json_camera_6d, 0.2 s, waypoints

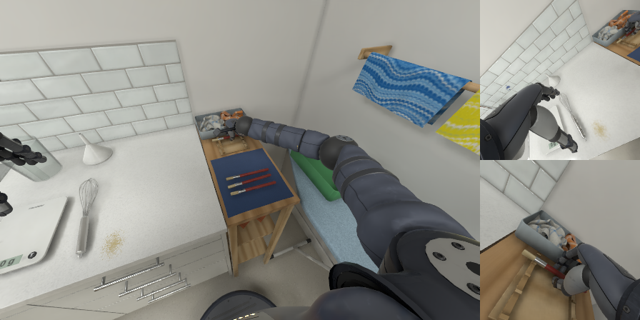R -47 -115 822, -10 48 87, -32 -85 42, 13, tips 15 33 124, 24 61 126, 6 61 125, -10 40 66, -21 39 60. L -392 36 301, 0 70 72, 34 67 -66, 96, tips 15 12 123, 21 -106 124, 4 -106 125, -13 -107 122, -28 -104 102. Base. Head -20 46. Camera 1441, 0 -70 -72
{"right": {"position": [-0.047, -0.115, 0.822], "rotation": [-0.942, 0.239, -0.237, -0.322, -0.846, 0.425], "gripper": 0.013, "thumb": [0.015, 0.033, 0.124], "index": [0.024, 0.061, 0.126], "middle": [0.006, 0.061, 0.125], "ring": [-0.010, 0.040, 0.066], "little": [-0.021, 0.039, 0.060]}, "left": {"position": [-0.392, 0.036, 0.301], "rotation": [0.939, -0.247, 0.240, 0.344, 0.672, -0.656], "gripper": 0.096, "thumb": [0.015, 0.012, 0.123], "index": [0.021, -0.106, 0.124], "middle": [0.004, -0.106, 0.125], "ring": [-0.013, -0.107, 0.122], "little": [-0.028, -0.104, 0.102]}, "base": [0.000, 0.000, 0.000], "head": [-0.350, 0.797]}

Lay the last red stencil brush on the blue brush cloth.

{"right": {"position": [-0.047, -0.115, 0.823], "rotation": [-0.942, 0.240, -0.236, -0.322, -0.846, 0.425], "gripper": 0.005, "thumb": [0.015, 0.036, 0.124], "index": [0.024, 0.055, 0.126], "middle": [0.006, 0.056, 0.125], "ring": [-0.010, 0.040, 0.066], "little": [-0.021, 0.039, 0.060]}, "left": {"position": [-0.392, 0.036, 0.301], "rotation": [0.939, -0.247, 0.240, 0.344, 0.672, -0.656], "gripper": 0.096, "thumb": [0.015, 0.012, 0.123], "index": [0.021, -0.106, 0.124], "middle": [0.004, -0.106, 0.125], "ring": [-0.013, -0.107, 0.122], "little": [-0.028, -0.104, 0.102]}, "base": [0.000, 0.000, 0.000], "head": [-0.350, 0.797]}
